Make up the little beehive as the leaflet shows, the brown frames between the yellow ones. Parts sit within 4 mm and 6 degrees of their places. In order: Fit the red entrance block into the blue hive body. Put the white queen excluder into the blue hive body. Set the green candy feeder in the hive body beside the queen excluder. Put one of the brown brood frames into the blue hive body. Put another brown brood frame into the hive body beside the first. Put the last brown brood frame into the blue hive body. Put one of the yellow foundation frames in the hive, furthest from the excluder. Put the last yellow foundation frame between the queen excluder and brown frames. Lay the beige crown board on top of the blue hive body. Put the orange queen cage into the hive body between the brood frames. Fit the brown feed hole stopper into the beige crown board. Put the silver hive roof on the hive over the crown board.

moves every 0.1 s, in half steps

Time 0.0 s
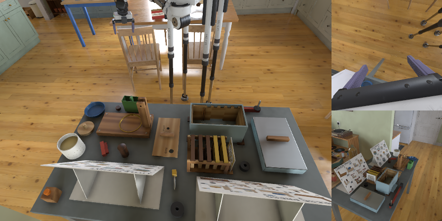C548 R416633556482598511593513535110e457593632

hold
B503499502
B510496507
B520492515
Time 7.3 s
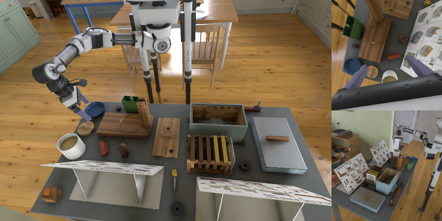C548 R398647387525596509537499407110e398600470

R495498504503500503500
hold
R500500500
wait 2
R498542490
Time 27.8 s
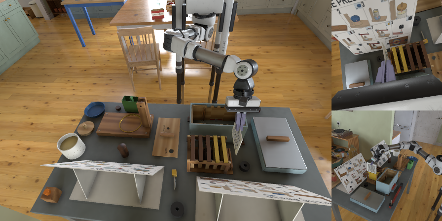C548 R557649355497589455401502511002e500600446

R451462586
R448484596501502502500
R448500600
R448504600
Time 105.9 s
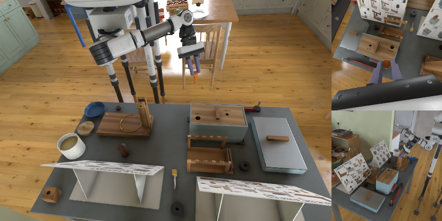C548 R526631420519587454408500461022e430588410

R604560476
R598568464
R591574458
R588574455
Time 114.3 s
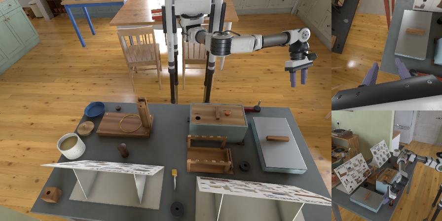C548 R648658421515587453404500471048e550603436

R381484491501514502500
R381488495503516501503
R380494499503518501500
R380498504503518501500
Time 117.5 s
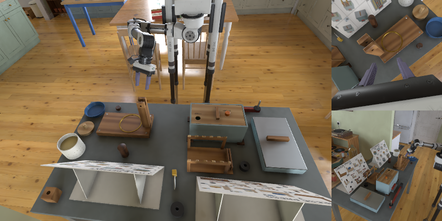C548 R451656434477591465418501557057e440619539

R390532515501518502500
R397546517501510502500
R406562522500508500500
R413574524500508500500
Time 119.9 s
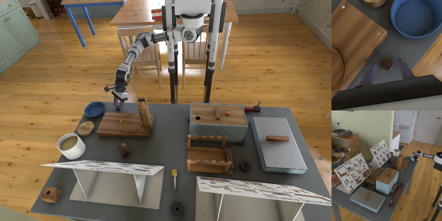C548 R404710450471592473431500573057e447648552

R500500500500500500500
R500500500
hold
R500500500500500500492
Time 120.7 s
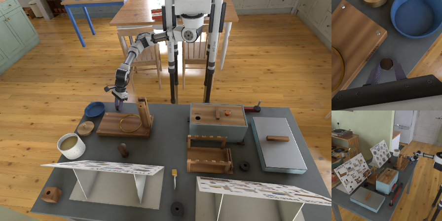C548 R404710450471591472431500573033e447648552

hold
R500500500500500500492
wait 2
R500466500
R504432500
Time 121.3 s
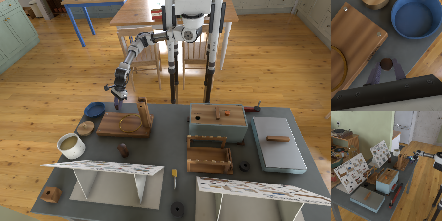C548 R404706450470591472431500573032e447647552

R528412507500496500500
R555412511500492500500
R569412515500492500500
R577414512502490499500
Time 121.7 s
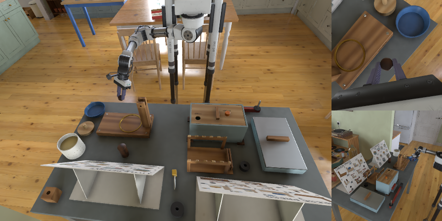C548 R415687452471591471428500570032e447638557

R585428500502488499500
R596444488502486499500
R604462474499484498500
R608474464499482498500
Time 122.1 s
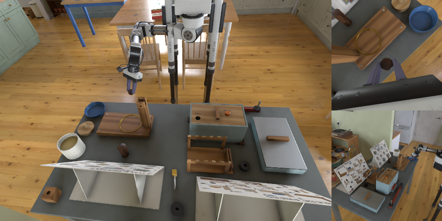C548 R435676449475591468421500561032e446632558

R609482460500480500500
R608484458500480500500
R608484458499482498500
R609484460499482498500
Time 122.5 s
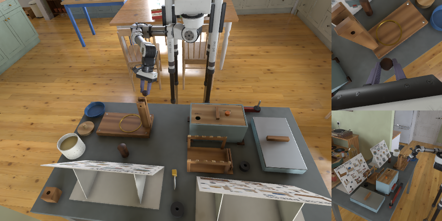C548 R458673440479591465414500550032e442629547

R609484460500482500500
R609482460500482500500
R609482460500482500500
R609484460500482500500
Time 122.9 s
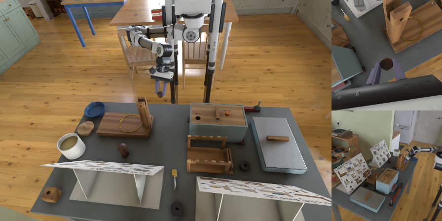C548 R480669431484591463408499539032e438625529

R609482460500482500500
R609482460499482498500
R609484460501480497500
R606486457500480500500
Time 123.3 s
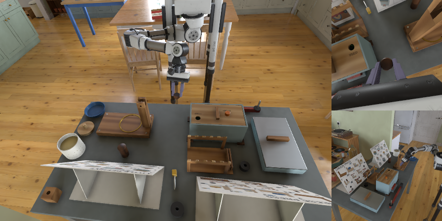C548 R503665423489592461403499526032e440621506

R602494447500482500500
R593504436499484498500
R582516423499484498500
R569522421500486500500e546516406
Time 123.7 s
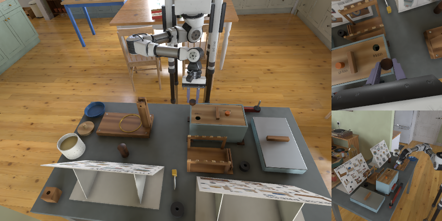C548 R522667409494592461401500514032e448619482

R543516448498492501500e529512445
Re509504484
hold
hold
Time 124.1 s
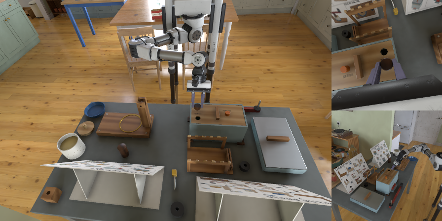C548 R525668404495591460401500512032e451620474

hold
hold
R500502472
R501506446
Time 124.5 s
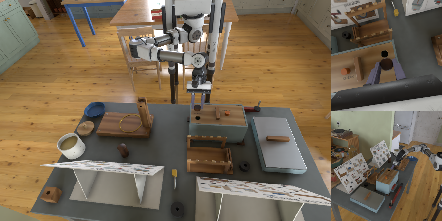C548 R525669401495591460401499512032e452620474

R501514446502500499500
R499520464
R498524484
R500528496
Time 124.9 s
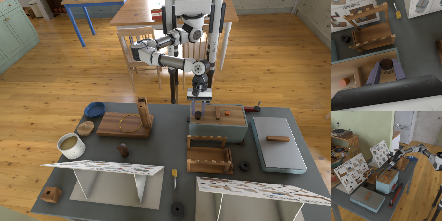C548 R525673394495592461401500512032e455622469

R502528499
R501526502
R500514500
hold
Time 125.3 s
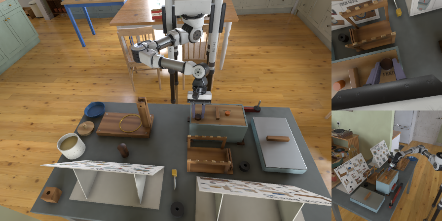C548 R525677394495592460401500512032e455625469

R500502500
hold
R500502500500500500513
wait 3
R499500498
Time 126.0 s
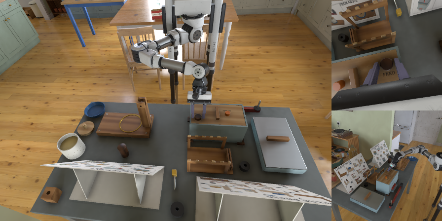C548 R525677394495592460401500512045e455625469

hold
hold
hold
hold
R501454502
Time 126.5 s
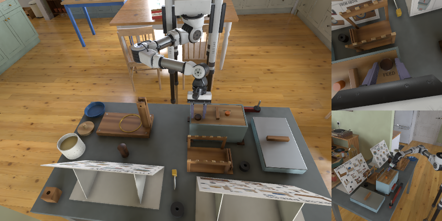C548 R525677394495592460401500512045e455625469

R506416500500496500500
R535430491500484500500
R567474484500470500500
R583498478498462501500
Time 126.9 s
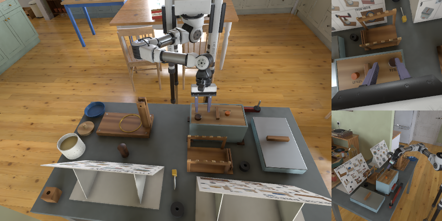C548 R532665392499592460400500501045e458619466

R588500478497460499503
R589500480497460499500
R590500479497460499500
R589500480500460500500
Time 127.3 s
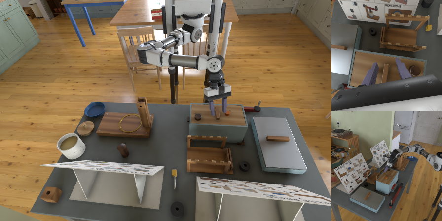C548 R550665388511591460404500473048e466620456

R585500481500460500500
R583500482497460499500
R581500483497462499500
R581500483499462498500
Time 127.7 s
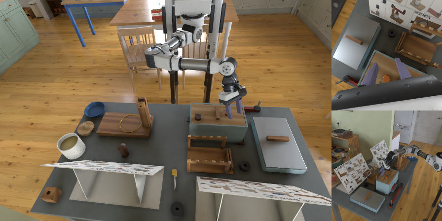C548 R568665383522591464416500446048e476621448

R583500482499460498500
R583504482497460499500
R581510483497462499500
R579518483499462498500
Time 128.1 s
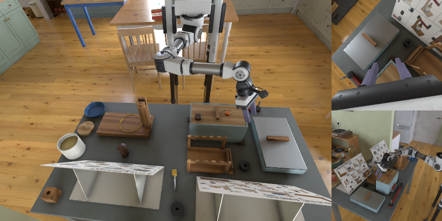C548 R585666380532590472434500425048e488623440

R581524483499460498500
R586534483499460498500
R587544483499460498500
R587554483499462496500
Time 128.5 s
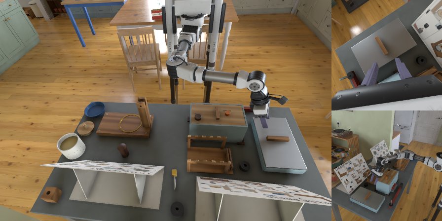C548 R603673376540590482459500409048e504628434

R585562481499462496500
R584566484497462499500
R577562484497464499500
R548540491499476498500
